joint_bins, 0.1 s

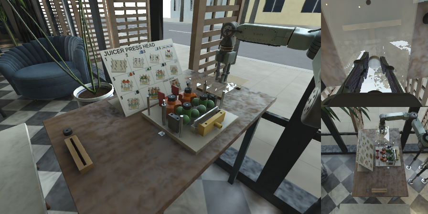R joints 80 101 -88 88 -79 93 107, 679 -325 74, 0 0 -100, 99 -14 0, 30. Torso joints 611. Base. Camera 272 478 422, 64 -55 -54, -66 -75 -1

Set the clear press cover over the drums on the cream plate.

128 133 132 127 133 132 129 45 128 128 128 128
